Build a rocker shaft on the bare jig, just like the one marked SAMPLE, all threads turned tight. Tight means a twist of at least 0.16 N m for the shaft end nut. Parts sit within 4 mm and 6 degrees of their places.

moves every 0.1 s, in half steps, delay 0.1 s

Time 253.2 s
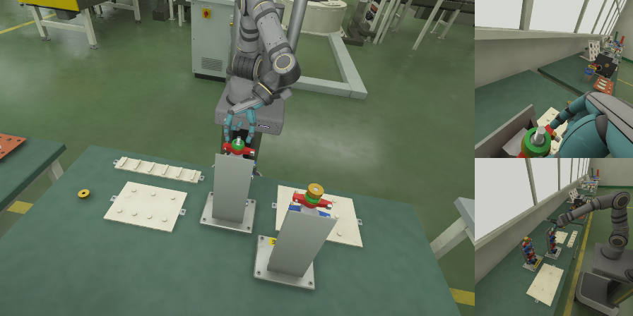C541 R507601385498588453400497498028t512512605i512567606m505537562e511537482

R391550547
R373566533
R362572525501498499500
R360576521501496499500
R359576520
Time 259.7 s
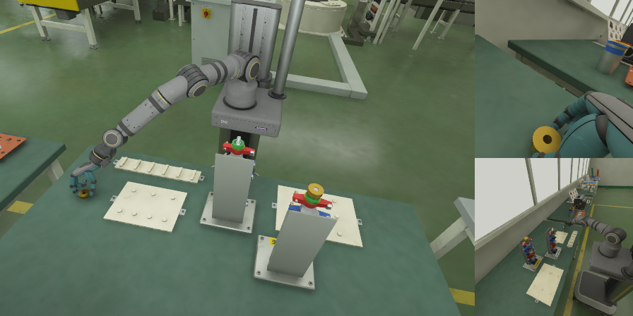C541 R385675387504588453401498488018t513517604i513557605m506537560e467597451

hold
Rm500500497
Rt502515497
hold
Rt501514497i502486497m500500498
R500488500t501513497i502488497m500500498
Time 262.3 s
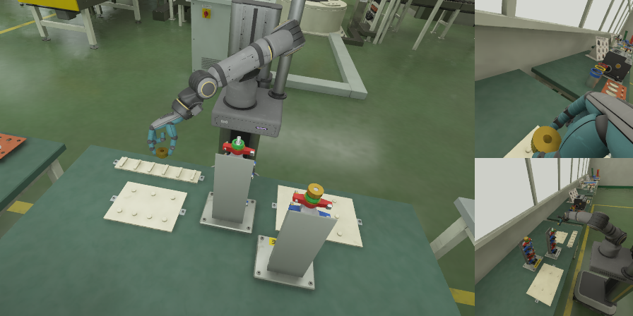C541 R455619384502588453400498493018t513518604i513558605m506538553e542558458

R631400493t501512497i501489497
R633400495499504501500t501510498i501490498
R633402495t500509498i500492498e563538550
R634410493i501492498
R637426493500504500500t500508498
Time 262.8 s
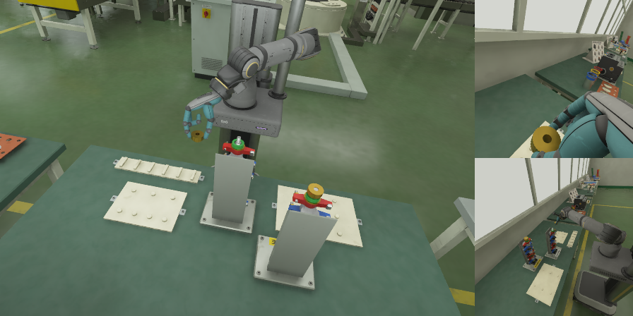C541 R482599383501588453400498495018t513517604i513558605m506538553e558564469

R626456493
R605494495t501511498i502490498
R572516497t501515497i502486497
R540520499t501517496i502485496
R517512500i502484495
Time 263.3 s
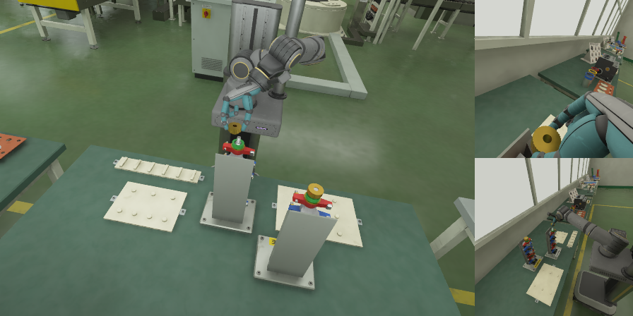C541 R504591382499588453400498497018t513518604i513558605m506538553e565570475

Rt501514497i501485496
Rt501513498i501487497
Rt501512498i501488497
Rt501511498i502490498
Rt501508498i501492498
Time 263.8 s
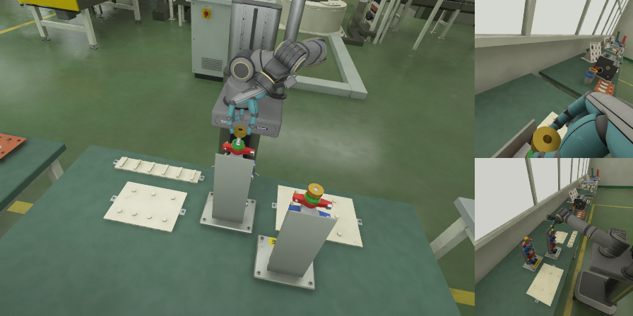C541 R507593382500588453400498497018t513518604i512558605m506538553e566571476

Rt501506499i501494499
Rt501505499i501495499m500499501
R496500499m500499502
Rt500506499i501494499
Rt500508499i501493499
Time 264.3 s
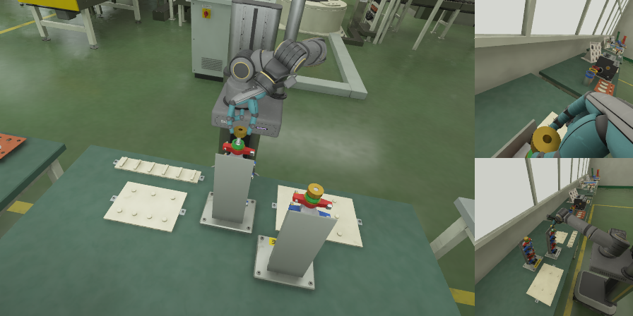C541 R507593382500588453400498497019t513517604i513558606m506537554e566571476

Rt500509498i501491498
R497498500m500501499
Rt501508499i501492498
Rt501507499m500500499
R497504500503502500500t501509499i501492498
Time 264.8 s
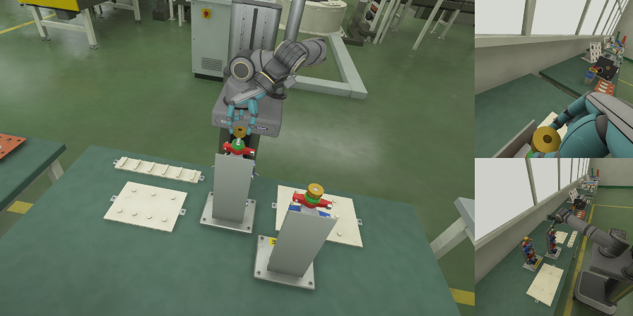C541 R507593382500588453400498497019t513517604i513558605m506538554e566571476

R497510500504504501500i501492498m500500499
R497516500t501511498i501491498
R497518500t501510498
R497518500
R497518500t500508498i501492498
